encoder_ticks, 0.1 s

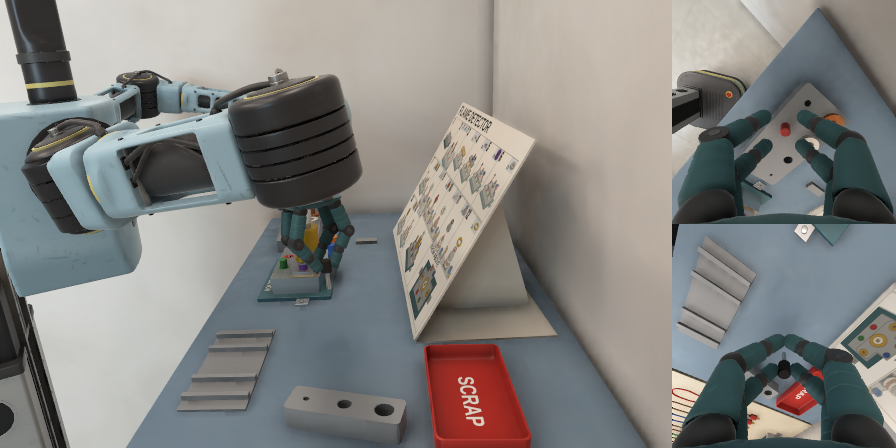R joints 106 58 -97 132 -81 94 -112, 350 -189 137, 1 -9 -100, 99 11 0, 0, tips 19 -6 131, 19 7 130, -19 14 131, -19 -14 131. L joints 115 63 -122 98 -81 78 44, 483 340 81, 0 0 -100, 97 23 0, 26, tips 19 21 131, 19 -21 131, -19 -21 131, -19 21 131. Torso joints 672. Base. Camera 82 -861 423, 39 87 -31, 90 -43 -8
3258,2707,947,3553,1126,3122,770,0,19,-6,131,19,7,130,-19,14,131,-19,-14,131,3354,2766,657,3164,1132,2940,2554,26,19,21,131,19,-21,131,-19,-21,131,-19,21,131,672,0,0,2048

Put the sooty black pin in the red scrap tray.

3279,2846,910,3529,1095,3163,737,0,19,-4,130,19,4,129,-19,8,129,-19,-8,129,3354,2765,657,3163,1132,2941,2555,26,19,21,131,19,-21,131,-19,-21,131,-19,21,131,672,0,0,2048
